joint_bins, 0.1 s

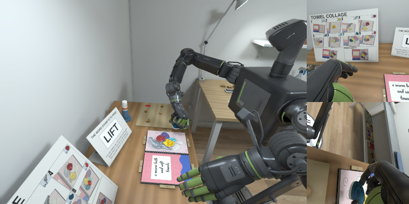R joints 103 45 -118 111 128 -42 -100, 402 -82 899, 35 23 -91, -67 74 -7, 19, tips 17 23 107, 17 69 108, 7 45 64, -10 41 58, -21 41 52. L joints 34 69 -7 123 74 -81 61, 449 298 1059, 11 -46 -88, -97 -25 1, 96, tips 15 12 123, 21 -106 124, 4 -106 125, -13 -107 122, -28 -104 102. Torso joints 391. Base. Camera 623 543 1454, -12 -85 -52, -99 12 3

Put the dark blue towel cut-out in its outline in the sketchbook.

124 109 130 116 127 131 132 8 128 128 128 128 128 128 128 128 128 128 128 128 128 128 128 128 128 128 128 128 128 128 255 128 128 128 128 128 128 128 128 128 128 128 128 128 128 128 128 128 128 128
